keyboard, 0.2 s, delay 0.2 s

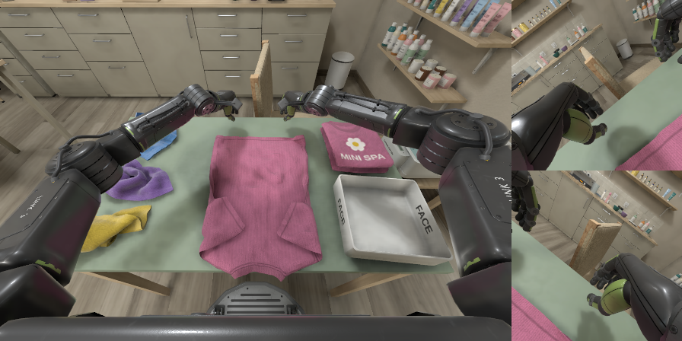R 110 452 618, -17 95 27, -20 -30 93, 15, tips 14 32 124, 21 62 125, 4 62 125, -13 63 122, -28 65 110. L -83 450 618, 18 95 27, -23 31 -92, 16, tips 15 -31 125, 21 -62 126, 4 -62 126, -13 -63 122, -27 -65 109. Base. Head 0 52. Camera 522, 0 79 61, 100 0 0

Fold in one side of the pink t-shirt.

R> a1 r10 s19 k1 q3 l1 z2 index 0 1 0 ring 0 1 0 little 0 2 0 L> a3 r5 s5 e3 j1 z2 thumb 0 2 0 index 0 -1 0 middle 0 -1 0
